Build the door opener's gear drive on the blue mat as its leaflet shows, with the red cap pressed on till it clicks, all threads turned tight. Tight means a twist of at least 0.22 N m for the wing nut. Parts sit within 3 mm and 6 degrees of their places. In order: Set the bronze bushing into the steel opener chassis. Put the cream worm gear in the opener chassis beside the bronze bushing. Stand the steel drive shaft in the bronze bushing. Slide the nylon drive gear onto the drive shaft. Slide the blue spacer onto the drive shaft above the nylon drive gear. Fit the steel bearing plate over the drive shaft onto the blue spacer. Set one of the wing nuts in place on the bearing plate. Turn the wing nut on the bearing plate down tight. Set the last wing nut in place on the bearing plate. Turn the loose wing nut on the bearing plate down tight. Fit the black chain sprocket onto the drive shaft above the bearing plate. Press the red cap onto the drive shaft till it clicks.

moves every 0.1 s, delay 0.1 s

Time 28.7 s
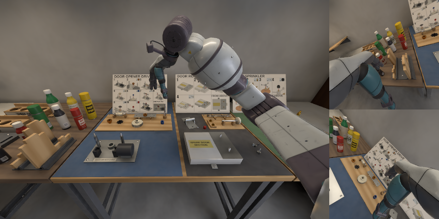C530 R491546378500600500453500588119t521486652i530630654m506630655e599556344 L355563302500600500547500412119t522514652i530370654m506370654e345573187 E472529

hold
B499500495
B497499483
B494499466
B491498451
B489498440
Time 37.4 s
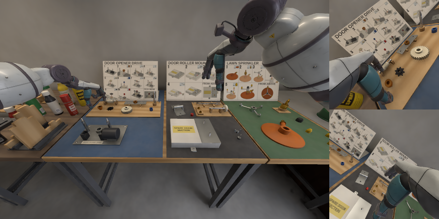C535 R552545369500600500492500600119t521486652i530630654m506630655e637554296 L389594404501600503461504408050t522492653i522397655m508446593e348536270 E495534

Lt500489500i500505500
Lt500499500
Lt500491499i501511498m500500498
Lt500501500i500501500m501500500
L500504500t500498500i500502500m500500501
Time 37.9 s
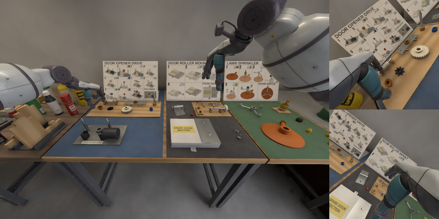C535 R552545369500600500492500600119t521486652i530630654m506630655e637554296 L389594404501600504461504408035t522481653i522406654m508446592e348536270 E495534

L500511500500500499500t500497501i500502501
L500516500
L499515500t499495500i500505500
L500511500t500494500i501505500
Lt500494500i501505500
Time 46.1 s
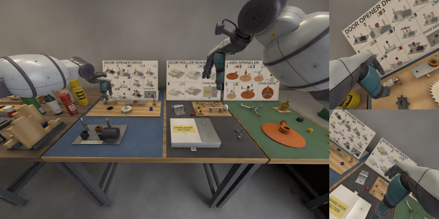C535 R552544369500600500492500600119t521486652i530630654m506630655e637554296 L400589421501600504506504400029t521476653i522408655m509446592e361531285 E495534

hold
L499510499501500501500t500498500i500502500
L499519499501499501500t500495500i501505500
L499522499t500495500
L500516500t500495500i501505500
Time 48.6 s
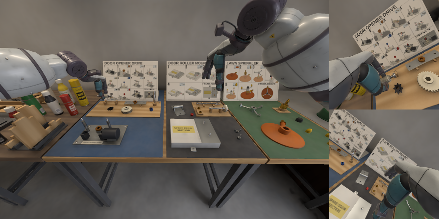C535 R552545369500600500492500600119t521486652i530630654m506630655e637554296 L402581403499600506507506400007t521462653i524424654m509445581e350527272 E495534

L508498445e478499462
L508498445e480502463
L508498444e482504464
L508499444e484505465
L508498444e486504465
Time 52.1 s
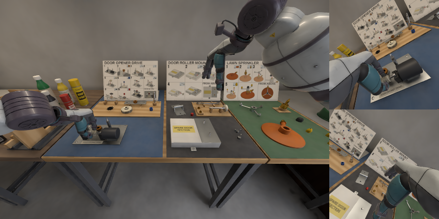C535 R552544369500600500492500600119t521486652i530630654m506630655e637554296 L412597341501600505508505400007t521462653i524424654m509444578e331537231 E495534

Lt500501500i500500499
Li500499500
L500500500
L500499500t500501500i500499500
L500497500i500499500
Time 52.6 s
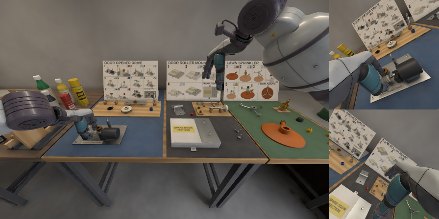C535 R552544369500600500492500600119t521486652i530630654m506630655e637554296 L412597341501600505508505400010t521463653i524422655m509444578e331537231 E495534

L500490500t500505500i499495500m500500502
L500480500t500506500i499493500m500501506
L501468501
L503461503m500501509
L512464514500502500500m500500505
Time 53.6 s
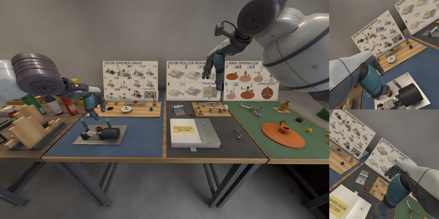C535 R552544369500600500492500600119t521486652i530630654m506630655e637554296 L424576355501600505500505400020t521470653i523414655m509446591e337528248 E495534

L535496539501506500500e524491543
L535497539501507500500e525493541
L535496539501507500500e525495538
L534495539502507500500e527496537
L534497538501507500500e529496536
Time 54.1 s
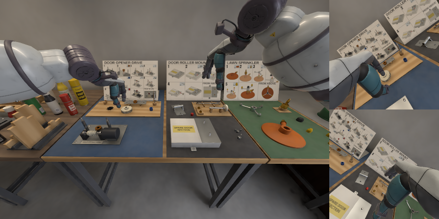C535 R552544369500600500492500600119t521486652i530630654m506630655e637554296 L443574376502600505488505401020t521470653i523414655m509446593e351523271 E495534

L534496539501507499500e530498535
L535496540502506499500e532499534
L535497540502506500500e534500533
L535498539501507500500e535500532
L534496539502507500500e537499530
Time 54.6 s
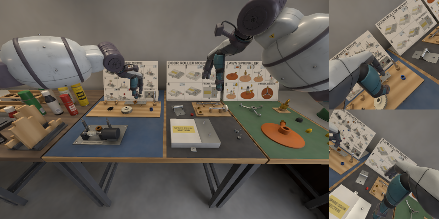C535 R552545369500600500492500600119t521486652i530630654m506630655e637554296 L461572397502600505475506403020t521470653i523414655m509446593e368522291 E495534

L532496538502506500500
L529497534502505500500
L523502526501504500500
L516504519501503499500
L507503510
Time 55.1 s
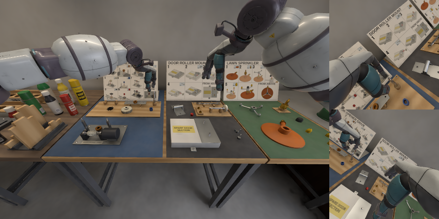C535 R552544369500600500492500600119t521486652i530630654m506630655e637554296 L478571415503600505465506407020t521470653i523414655m509446593e387523305 E495534

hold
L499500499501500500500
hold
L500502500t500499500i500501500
L500512500t500495500i500504500
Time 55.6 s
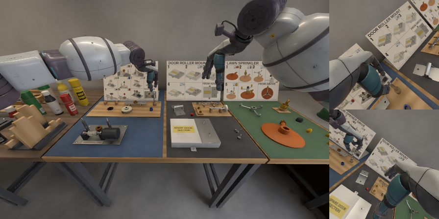C535 R552544369500600500492500600119t521486652i530630654m506630655e637554296 L480572418503600507464507407020t521470653i523414655m509446593e390524307 E495534

L500522499e498506500
L500524499t500496500i500504500
L500518500t500496500i500504500
L500510500i500504500
Lt500496500i500504500
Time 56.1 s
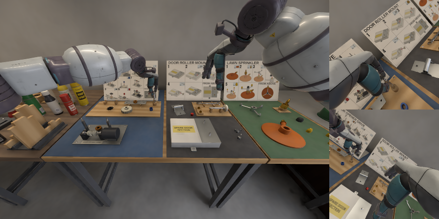C535 R552544369500600500492500600119t521486652i530630654m506630655e637554296 L480580418503600507464507407012t521464653i523419655m509446593e389527307 E495534

L500500500t500496500i500504500
Lt500496500i500505500
Lt500496500i501505500
Lt500496500i501505500
Lt500496500i501505500
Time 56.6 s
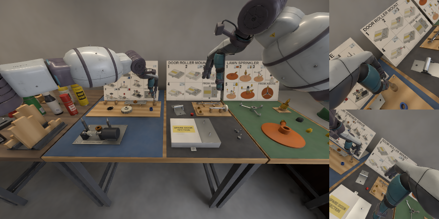C535 R552544369500600500492500600119t521486652i530630654m506630655e637554296 L480581418503600507464507407002t521459653i524426655m509446593e389528307 E495534

Lt500499500i500505500
Lt500495498i500505498m500500499
Lt501489497i502510496m500500496
Lt502483494i503514494
Lm500500496
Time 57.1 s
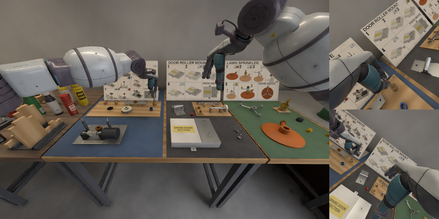C535 R552544369500600500492500600119t521486652i530630654m506630655e637554296 L480581418503600507464507407000t521456653i524430655m509446591e389528307 E495534

L500498500i502515495m500500496
L500488500m500500496
L498478498i502516494m500500496
L490473490
L479475479m500500496e475486482
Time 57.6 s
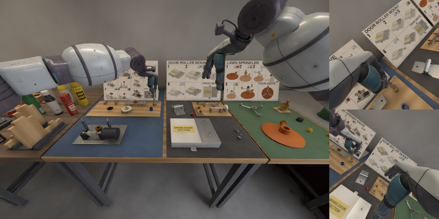C535 R552544369500600500492500600119t521486652i530630654m506630655e637554296 L479577417503600507464507407000t521455652i525430655m509446585e389526306 E495534

L468483470e464489474
Re501497499 L461495464m500500497e458497469
L458500463m500499498e457501466
Re498503502 L459503462499501500500e458505464
L460501462e459504462
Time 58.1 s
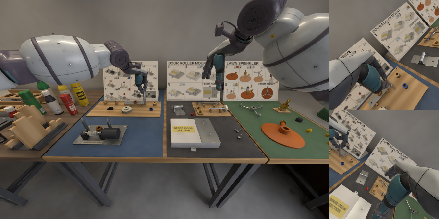C535 R552545369500600500492500600119t521486652i530630654m506630655e638554296 L463571402503600508464508407000t521456652i525431655m509445580e370523293 E495534

L459503461e462505461
L459501462e465505459
L459500462e467504457
L459501461499500500500
L459501462
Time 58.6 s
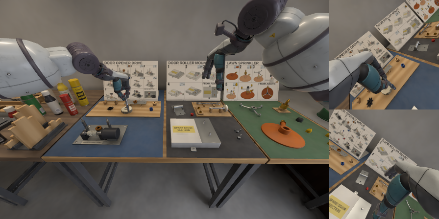C535 R552544369500600500492500600119t521486652i530630654m506630655e637554296 L441571382503600508463509407000t521456652i525431655m509444579e350526271 E495534

L459502462
L460502462
L461501464e479507451
L464502467e483505454
L472503474
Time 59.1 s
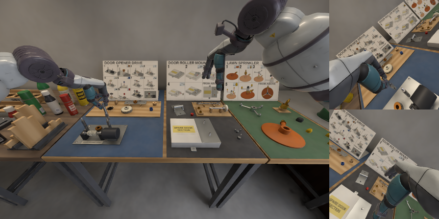C535 R552544369500600500492500600119t521486652i530630654m506630655e637554296 L420572362503600508463509407000t521456652i525431655m509444579e336531245 E495534

L481506482
L490504491
hold
hold
hold
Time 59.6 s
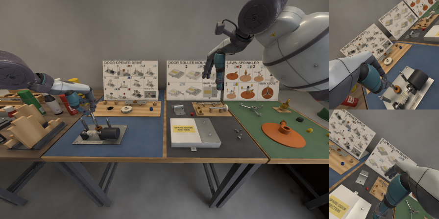C535 R552544369500600500492500600119t521486652i530630654m506630655e637554296 L411574353504600508463508407000t521456652i525431655m509444579e332533234 E495534

L500500500
L501503500500499500500
L502505499500498500500
L501505499
L500505500
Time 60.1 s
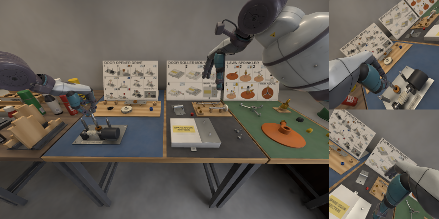C535 R552544369500600500492500600119t521486652i530630654m506630655e637554296 L412575353503600507464508407000t521456652i525431655m509444579e332533234 E495534

L500506500
L500506500
L500499500
hold
hold
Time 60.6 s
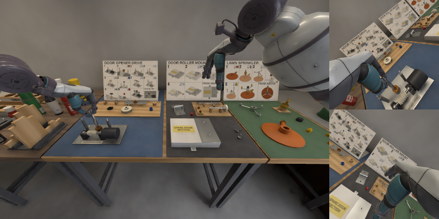C535 R552544369500600500492500600119t521486652i530630654m506630655e637554296 L412576353503600507465508407000t521455652i525430655m509444579e332533234 E495534

Lt503485496i502515495m500500499
hold
hold
L499500500
L499501499501501499500
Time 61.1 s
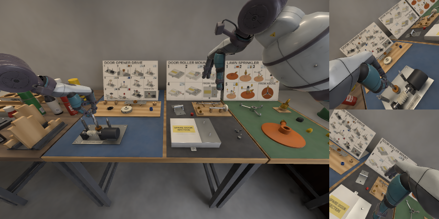C535 R552544369500600500492500600119t521486652i530630654m506630655e637554296 L412576353503600507465508407000t521455653i524430655m509444578e332533234 E495534

L500502499
L500504499
L500505500
L500505500
L500505500
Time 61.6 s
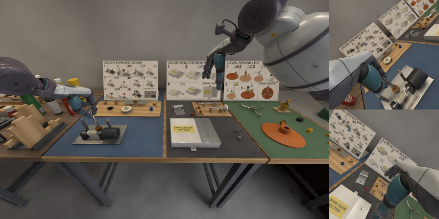C535 R552544369500600500492500600119t521486652i530630654m506630655e637554296 L412578353504600508464509407000t521455653i524430655m509444578e332534233 E495534

L500506500
L500506500
L500505500
L500505500
L500505500
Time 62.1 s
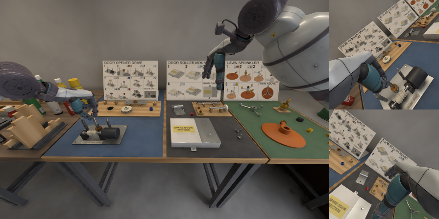C535 R552544369500600500492500600119t521486652i530630654m506630655e637554296 L412580353504600508464509407000t521455653i524430655m509444578e332535233 E495534

L500505500
hold
L500500500
L500500500
hold
hold
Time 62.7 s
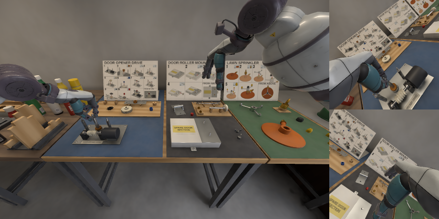C535 R552544369500600500492500600119t521486652i530630654m506630655e637554296 L412582353504600508464509407000t521455653i524430655m509444578e332535233 E495534

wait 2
Lt503486495i503514494
L500501500t501493498i501507498
Lt499500500i500500501
Lt500501500i499500500
L500500500t500501500i500500499
Lt501501500i500500499
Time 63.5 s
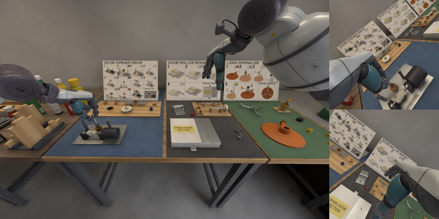C535 R552544369500600500492500600119t521486652i530630654m506630655e637554296 L412582353504600508464509407000t521457653i524429656m509444578e331535233 E495534

L500497500t501501500i500499500
L500489500t500505500i499494500m500500502
L501480501t500509500i499489500m500501506
L503471505500502500500t500511500i499488500m500501505
L506468511499505499500t500511500i499489500m500501508
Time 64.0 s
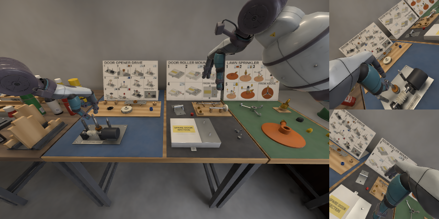C535 R552544369500600500492500600119t521486652i530630654m506630655e637554296 L412574354504600508463509408014t521466653i523418655m509445583e332534234 E495534

L512483526497512499500t500511500i499490500m500500505
L519503540495518498500t500511500i498490500m499500507e517493549
L522516547494521498500t500511500i499490500e523498557
L523518547495521497500t500511500i499490499e526504557
L523519545496521497500t500511500i500489499m500500502e530508557
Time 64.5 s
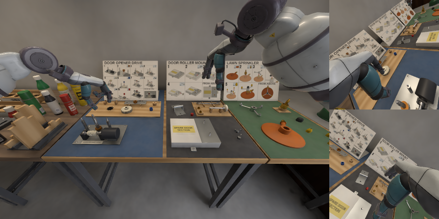C535 R552544369500600500492500600119t521486652i530630654m506630655e637554296 L421573370508600499439504421036t521481653i521404655m508446592e339532252 E495534

L522518544496520498500t500511500i500489500e535511558
L522518545496520498500t500511500i500489500e541512559
L522521544495520498500t500506500e547514558
L520524539496517498500t500503500e546515551
L516528530497513499500e540516539
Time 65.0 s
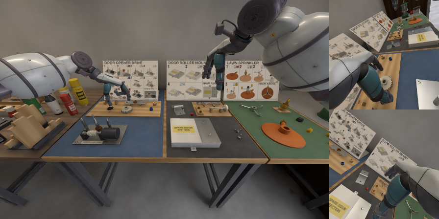C535 R552544369500600500492500600119t521486652i530630654m506630655e637554296 L433583393511598486414502449059t521496653i521388654m508446593e359538284 E495534

L508528516499508500500e524515521
L502523505e508511506
L499514500e500506500
Le498502498
hold
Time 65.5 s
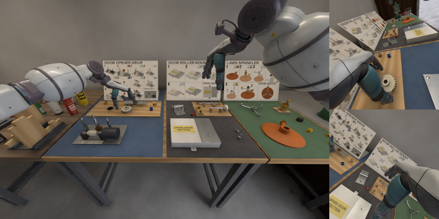C535 R552544369500600500492500600119t521486652i530630654m506630655e637554296 L436595399510598483410502457059t521497653i521388654m508446593e371544295 E495534

hold
hold
hold
L499507499t500497500i500505500
L499514499t500495500i500506500
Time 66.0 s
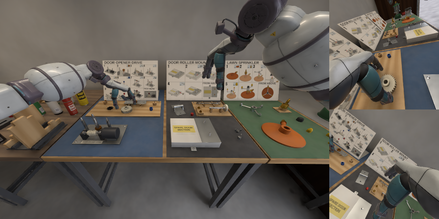C535 R552543369500600500492500600119t521486652i530630654m506630655e637554296 L436595399510598484410502457058t521496653i521389654m508446593e370544295 E495534

L499516500500500499500t500495500i500506500
L500512500t500495500i500506500
L500507500t500496500i500506500
Lt500496500i500506500
Lt500496500i500505500
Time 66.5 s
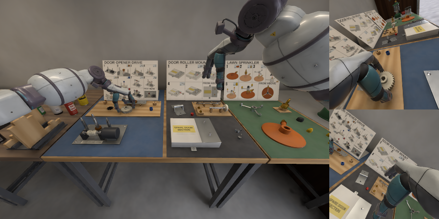C535 R552544369500600500492500600119t521486652i530630654m506630655e637554296 L435600399511598484410503457047t521489653i521398654m508446593e370547295 E495534

Lt500496500i500505500
Lt500496500i500500501
Lt501495500i501505500m500500499
Lt501489499i502512499m500500496
Lt501484499i502518498
L500499500m500500496
L500491500t501482498i502518497m500500496
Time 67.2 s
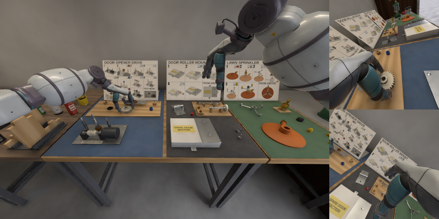C535 R552544369500600500492500600119t521486652i530630654m506630655e637554296 L435600399511598484410503457041t522486653i522403655m508446589e370547295 E495534

L499481499m500500496e498488498
L497471493i502517498m501500496
L493466485500499500500
L487468474m500500496
L482475465500499500500e469488469
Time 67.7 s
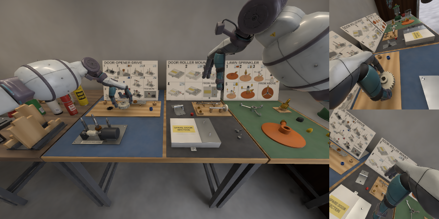C535 R552544369500600500492500600119t521486652i530630654m506630655e637554296 L432586393511598484410503456041t522485653i522403655m509446583e364541289 E495534

L479478461500498500500m500500496e467489464
L479479460e470491465
L480478460499499499500m500499498e472493463
L480480459499499500500e474494463
L480479459499499500500e476493463
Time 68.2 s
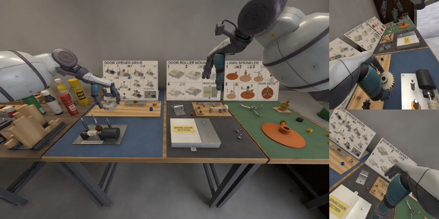C535 R552544369500600500492500600119t521486652i530630654m506630655e637554296 L423577374511598485411503454041t522485653i522403655m509445579e351537274 E495534

L480480460499499499500
L480482462499499499500
L482488466499499500500
L488501478499499500500
L495512490
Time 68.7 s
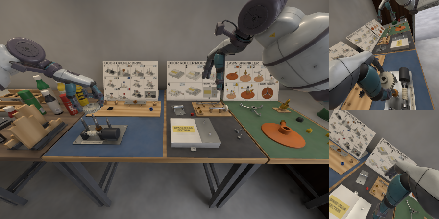C535 R552544369500600500492500600119t521486652i530630654m506630655e637554296 L413569354511598486412503452041t522485653i522403655m509445579e338536252 E495534

L499512498
L500505500
L500500500499500500500
hold
hold
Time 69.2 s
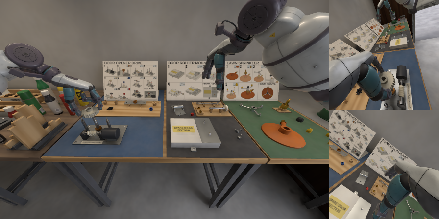C535 R552544369500600500492500600119t521486652i530630654m506630655e637554296 L412572353511598484412502452041t522485653i522403655m509445579e338537251 E495534

L500502501
L500505502
L500509501e500499500
L499511500
L499513500
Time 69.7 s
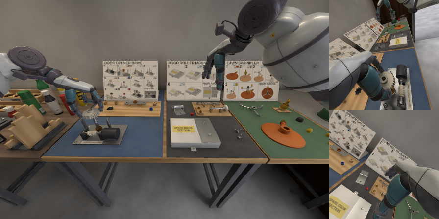C535 R552544369500600500492500600119t521486652i530630654m506630655e637554296 L412575353511598484412502452041t522485653i522402655m509445579e338537251 E495534

L500516500
L500517500
L500517500
L500516500
L500515499
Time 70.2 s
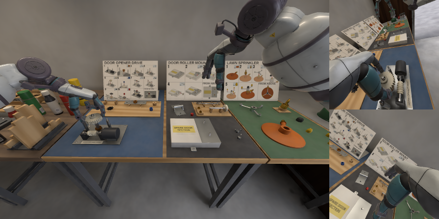C535 R552544369500600500492500600119t521486652i530630654m506630655e637554296 L412583353511598484413502452041t522485653i522402655m509445579e337540251 E495534

L500513499
L501510500
hold
L500502500
hold
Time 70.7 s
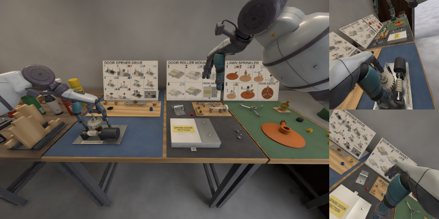C535 R552544369500600500492500600119t521486652i530630654m506630655e637554296 L412589353511598484413502452041t522485653i522402655m509445579e337542250 E495534

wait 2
L500502500500499499500
L501504500e499498498
L500505500500501500500
L500504501500502500500
L500505501
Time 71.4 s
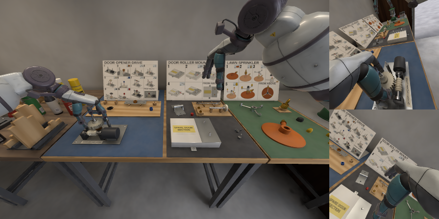C535 R552544369500600500492500600119t521486652i530630654m506630655e637554296 L412590353512598484412503452041t522485653i522402655m509445579e337541250 E495534

L500505500500501500500
L500505500
L500505500
L500505500
L500505500
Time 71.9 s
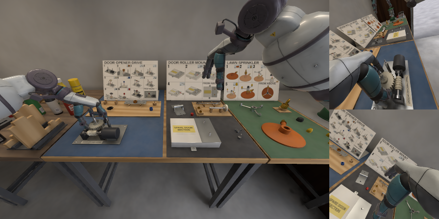C535 R552544369500600500492500600119t521486652i530630654m506630655e637554296 L412593353512598484412503453041t522485653i522402655m509445579e337542251 E495534

L500505500
L500505500
hold
hold
L500501500t500487499i501514498
Lt500496500i500505500
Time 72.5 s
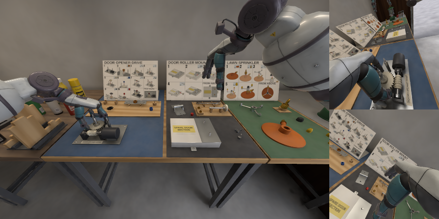C535 R552544369500600500492500600119t521486652i530630654m506630655e637554296 L412595353512598484412503453041t522485653i522402655m509445579e337543251 E495534

Lt500501500i500499500
L500500500
hold
L500497500t500501500i500499500
L500489500t500503500i500497500
L500480500t500506500i500492500m500501504
L500468500t500504500i500494500m500501508e500489500
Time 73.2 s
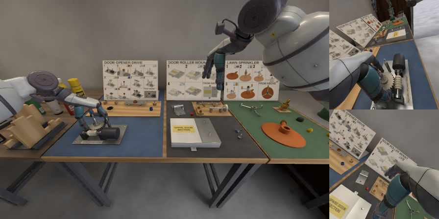C535 R552544369500600500492500600119t521486652i530630654m506630655e637554296 L412593353512598484412503453046t522488653i521399655m509445579e338543251 E495534

L501459500t500501500m500501510e501485502
L505453503t500499500m500500508e503486506
L511457508m500500506e506487512
L523476518500499500500e511490522
L535497527500498500500e517495533
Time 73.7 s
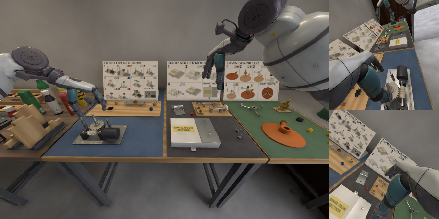C535 R552544369500600500492500600119t521486652i530630654m506630655e637554296 L415572355512598484412503453051t521491653i521394655m509446591e339536254 E495534

L541511531500498500500e520501537
L542514532500498500500e521501535
L542514531500498500500e523501535
L541513530501497500500e524501534
L541515530e526503534
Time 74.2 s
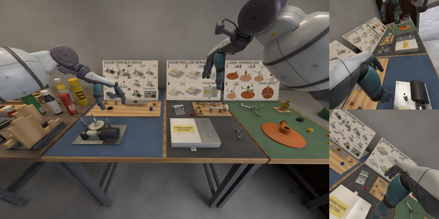C535 R552544369500600500492500600119t521486652i530630654m506630655e637554296 L435575370512598484413503450051t521491653i521394655m509446592e350535272 E495534

L541514531501498500500e527503532
L542514531501497500500e529503532
L542514531e530504530
L541514531502498500500e532504530
L541515530502498499500e533505529
